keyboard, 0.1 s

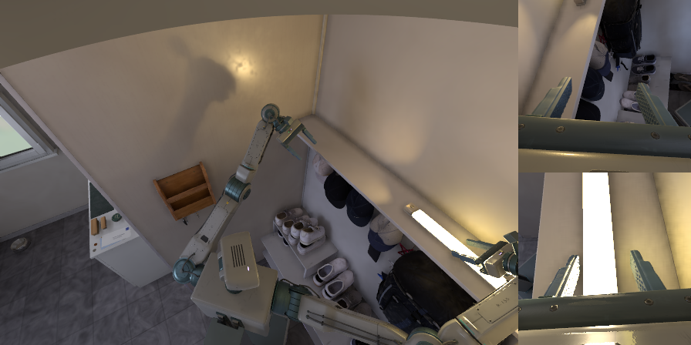R 634 780 342, -27 69 67, 88 -11 47, 62. L 155 650 723, 68 62 -40, -72 44 -54, 80. Camera 2445, -4 73 68, 100 6 0

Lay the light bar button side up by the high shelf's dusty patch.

R> z3 L> d1
